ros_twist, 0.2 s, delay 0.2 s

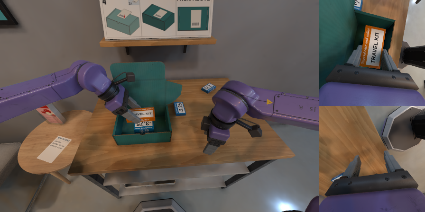R 335 -205 77, 0 0 -100, -93 38 0, 68. L 453 58 123, 1 -53 -84, -100 -2 1, 55. Base. Head -5 45. Camera 131 -7 484, 70 -6 -71, -8 -100 0

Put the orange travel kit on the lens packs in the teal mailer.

right_twist: {linear: {x: 0.000, y: 0.000, z: 0.000}, angular: {x: 0.00, y: 0.00, z: 0.00}}
right_gripper: {position: 0.068}
left_twist: {linear: {x: 0.000, y: 0.000, z: 0.000}, angular: {x: 0.00, y: 0.00, z: 0.00}}
left_gripper: {position: 0.046}
cmd_vel: {linear: {x: 0.000, y: 0.000}, angular: {z: 0.00}}
head: {pan: 0.00, tilt: 0.00}
